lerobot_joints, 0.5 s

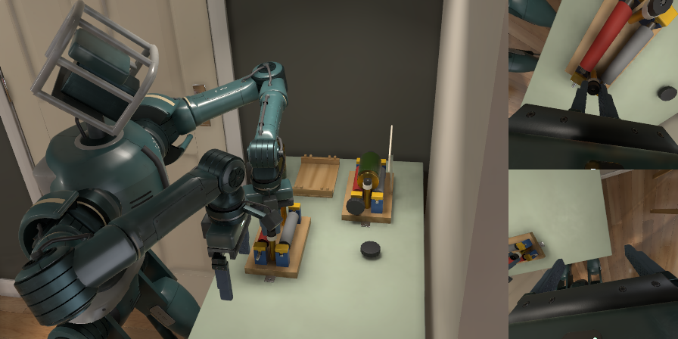R joints 133 51 -108 117 -60 93 -117, 363 -201 270, 0 -1 -100, 0 -100 1, 110. L joints 101 38 -101 124 95 -82 -164, 348 112 115, 0 0 -100, 93 37 0, 20. Torso joints 382. Base. Camera 635 -919 957, -25 81 -53, 97 23 -9
{"right_j1.pos": 132.6, "right_j2.pos": 50.7, "right_j3.pos": -108.5, "right_j4.pos": 117.0, "right_j5.pos": -60.0, "right_j6.pos": 92.7, "right_j7.pos": -117.5, "right_grip.pos": 100, "left_j1.pos": 101.0, "left_j2.pos": 38.3, "left_j3.pos": -100.6, "left_j4.pos": 124.1, "left_j5.pos": 95.2, "left_j6.pos": -82.2, "left_j7.pos": -163.7, "left_grip.pos": 19, "t1.pos": 382.4, "forward.pos": 0.0, "left.pos": 0.0, "turn_left.pos": 0.0}

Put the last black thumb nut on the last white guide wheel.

{"right_j1.pos": 132.6, "right_j2.pos": 50.7, "right_j3.pos": -108.4, "right_j4.pos": 117.0, "right_j5.pos": -60.0, "right_j6.pos": 92.7, "right_j7.pos": -117.4, "right_grip.pos": 100, "left_j1.pos": 100.8, "left_j2.pos": 38.3, "left_j3.pos": -100.7, "left_j4.pos": 124.0, "left_j5.pos": 94.9, "left_j6.pos": -82.1, "left_j7.pos": -164.7, "left_grip.pos": 29, "t1.pos": 382.3, "forward.pos": -0.1, "left.pos": 0.1, "turn_left.pos": 0.0}
